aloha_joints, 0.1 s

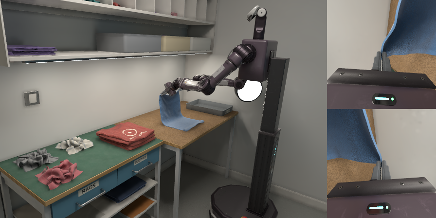R joints 28 1 -20 67 10 -40 -78, 748 -123 1068, 82 1 -57, 57 0 82, 3. L joints 36 20 -44 70 -1 -42 -42, 746 154 1070, 82 1 -57, -57 -1 -82, 3. Torso joints 945. Base. Camera -464 1764 1517, 57 -77 -28, -80 -60 3
[0.632, 0.356, -0.760, 1.217, -0.011, -0.742, -0.731, 0.02, 0.480, 0.015, -0.354, 1.177, 0.183, -0.701, -1.370, 0.02, 0.945, 0.000, 0.000, 0.000]

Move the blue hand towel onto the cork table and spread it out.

[0.601, 0.380, -0.763, 1.279, -0.001, -0.768, -0.726, 0.00, 0.435, 0.024, -0.355, 1.244, 0.196, -0.722, -1.382, 0.03, 0.945, 0.012, 0.000, 0.000]
